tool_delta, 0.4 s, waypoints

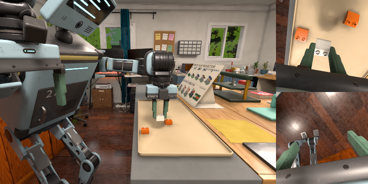R -203 95 243, 0 100 1, -41 1 -91, 110. L 88 216 495, 0 100 0, 100 0 8, 30. Base. Camera 1097, 0 24 97, 100 -1 0

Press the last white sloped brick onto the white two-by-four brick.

R500499500499501500500 L597515480501501449470 B500500500
